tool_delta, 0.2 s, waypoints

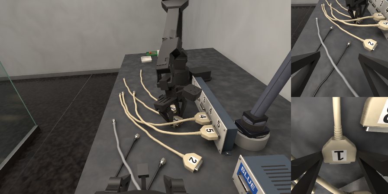R 85 395 469, 18 97 -18, 70 0 71, 52. L -20 300 179, -1 59 80, 100 6 -4, 66. Camera 414, -4 52 85, 100 8 0

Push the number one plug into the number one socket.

R516522482498500490495 L500500500500500500500
